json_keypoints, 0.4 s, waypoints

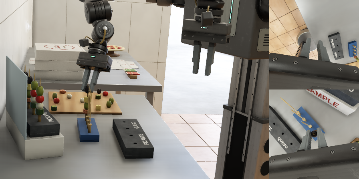R 511 -169 140, 38 32 -87, 64 -77 0, 17. L 421 300 298, 0 0 -100, 57 -82 0, 20. Camera 1108 1099 490, -51 -83 -24, -86 51 7
{"right": {"points": [465.8, -207.2, 244.3, 499.3, -154.9, 139.9, 523.1, -183.3, 139.9]}, "left": {"points": [420.4, 300.4, 418.4, 432.0, 283.6, 298.5, 409.1, 316.5, 298.4]}}

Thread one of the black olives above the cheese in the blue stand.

{"right": {"points": [465.3, -207.0, 231.1, 499.7, -155.6, 126.9, 521.9, -181.9, 126.9]}, "left": {"points": [420.3, 300.3, 418.7, 431.9, 283.4, 298.8, 409.0, 316.3, 298.6]}}
